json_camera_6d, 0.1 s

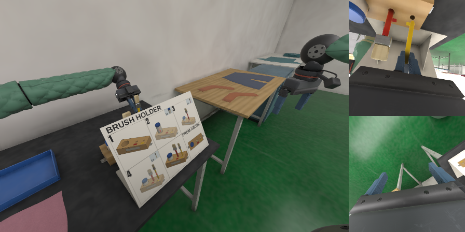R 453 -29 516, 0 84 54, -96 14 -22, 110. L -184 -33 648, 52 85 -8, 71 -39 58, 11. Base. Camera 508, 0 -84 -55
{"right": {"position": [0.453, -0.029, 0.516], "rotation": [0.267, 0.525, -0.809, -0.964, 0.144, -0.225], "gripper": 0.110}, "left": {"position": [-0.184, -0.033, 0.648], "rotation": [-0.466, 0.359, 0.809, 0.715, -0.386, 0.583], "gripper": 0.011}, "base": [0.000, 0.000, 0.000]}

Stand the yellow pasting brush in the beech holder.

{"right": {"position": [0.453, -0.029, 0.516], "rotation": [0.267, 0.525, -0.808, -0.964, 0.145, -0.224], "gripper": 0.110}, "left": {"position": [-0.183, -0.028, 0.649], "rotation": [-0.467, 0.358, 0.808, 0.714, -0.386, 0.584], "gripper": 0.000}, "base": [0.000, 0.000, 0.000]}
